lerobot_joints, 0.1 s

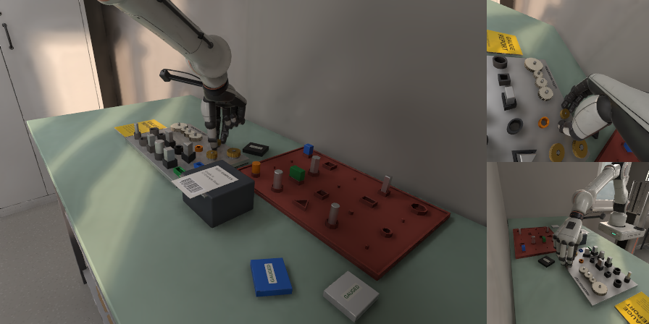R joints -24 42 77 12 31 -38, 739 362 38, -1 0 -100, 78 62 0, 30, tips 21 40 177, 33 92 178, 9 92 178, -14 57 94, -30 56 84. Torso joints 479. Base. Camera 278 -319 394, 57 68 -46, 78 -63 3
{"j1.pos": -23.9, "j2.pos": 42.0, "j3.pos": 77.1, "j4.pos": 12.4, "j5.pos": 30.5, "j6.pos": -37.5, "grip.pos": 22, "thumb_x.pos": 21.3, "thumb_y.pos": 40.3, "thumb_z.pos": 176.8, "index_x.pos": 33.4, "index_y.pos": 92.2, "index_z.pos": 178.4, "middle_x.pos": 9.0, "middle_y.pos": 92.0, "middle_z.pos": 178.3, "ring_x.pos": -13.8, "ring_y.pos": 56.8, "ring_z.pos": 94.1, "little_x.pos": -30.0, "little_y.pos": 55.6, "little_z.pos": 84.4, "t1.pos": 479.0, "forward.pos": 0.0, "left.pos": 0.0, "turn_left.pos": 0.0}

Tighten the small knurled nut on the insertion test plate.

{"j1.pos": -23.9, "j2.pos": 41.9, "j3.pos": 77.3, "j4.pos": 12.6, "j5.pos": 30.4, "j6.pos": -37.6, "grip.pos": 22, "thumb_x.pos": 21.2, "thumb_y.pos": 40.4, "thumb_z.pos": 176.8, "index_x.pos": 33.4, "index_y.pos": 92.1, "index_z.pos": 178.4, "middle_x.pos": 9.0, "middle_y.pos": 91.9, "middle_z.pos": 178.4, "ring_x.pos": -13.7, "ring_y.pos": 56.8, "ring_z.pos": 93.6, "little_x.pos": -29.6, "little_y.pos": 55.6, "little_z.pos": 84.3, "t1.pos": 479.1, "forward.pos": 0.0, "left.pos": 0.1, "turn_left.pos": 0.0}
